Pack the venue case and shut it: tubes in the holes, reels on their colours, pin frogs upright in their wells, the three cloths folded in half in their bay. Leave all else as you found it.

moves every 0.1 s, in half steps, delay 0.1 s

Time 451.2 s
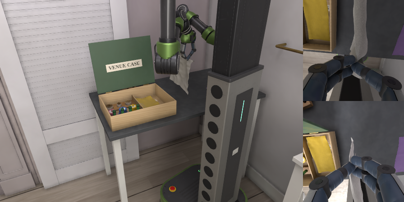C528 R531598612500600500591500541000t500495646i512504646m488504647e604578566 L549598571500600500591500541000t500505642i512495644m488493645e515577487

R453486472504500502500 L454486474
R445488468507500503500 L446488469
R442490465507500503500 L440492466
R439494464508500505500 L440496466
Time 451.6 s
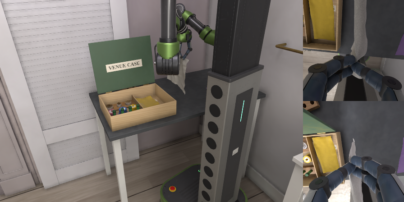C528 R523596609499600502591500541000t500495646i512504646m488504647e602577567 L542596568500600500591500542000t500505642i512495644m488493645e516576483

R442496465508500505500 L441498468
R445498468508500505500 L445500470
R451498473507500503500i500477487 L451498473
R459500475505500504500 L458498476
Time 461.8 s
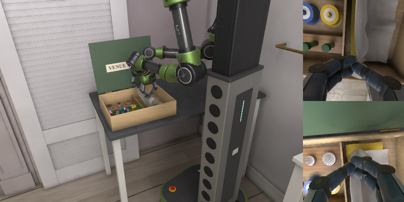C528 R473647586491597521591499541000t500495645i512504646m488504647e580586568 L491645545498600504591500541000t500505642i512495644m488493645e540585478

R495532496506502494500 L508526502503500498500
R507526500508502490500 L520518506503500493500
R520518506510504485500 L531512512505500490500
R528510511511506484500 L533508513505500490500
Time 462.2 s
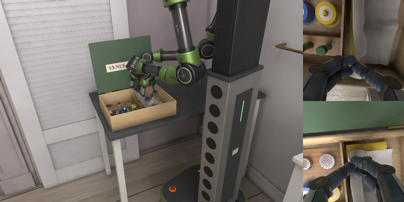C528 R472653586496597525591494540000t500495645i512504646m488504647e576585568 L492649546500600506591497541000t500505642i512495644m488493645e540585478

R532506514510506482500 L536508513505500490500
R532506514512506481500 L533508513507500489500
R529508513512506481500 L533512513506502487500
R527510510512506481500 L531514512507502484500
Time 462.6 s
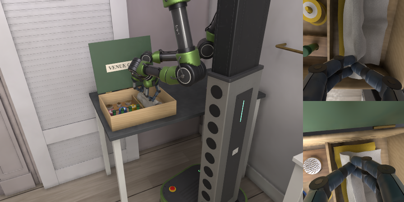C528 R478654588507595531591481536000t500495645i512504646m488504647e575585567 L497651548507599509591490540000t500505642i512495644m488493645e539585477

R525512511513506483500 L531518512507502484500
R524514509513506483500 L528520511507500484500
R524516509513506483500 L528522511508500486500
R523516507513506483500 L527524510508500486500
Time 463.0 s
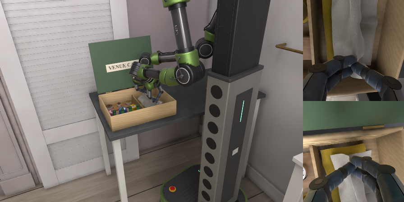C528 R482657590518591537590469531000t500495645i512504646m488504647e572584567 L502654551516598512590480539000t500505642i512495644m488493645e538586478

R524518509512506481500 L526526508508500486500
R522520510512506481500 L524526509508500486500
R521520511511506484500 L521526508506500487500
R520520509510506485500 L519526508505502490500
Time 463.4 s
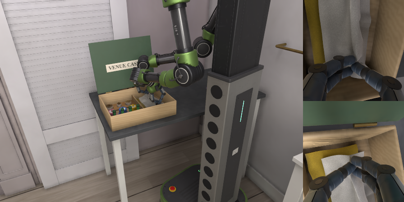C528 R486660592530585543587457525000t500495645i512504646m488504647e568582566 L507659552524596517588471538000t500505642i512495644m488493645e537586479

R518518506509506488500 L515522505504502491500
R515514505507504489500 L514518503503500493500
R513512502 L508512502501500495500
R508506502502502496500 L507508500502500496500
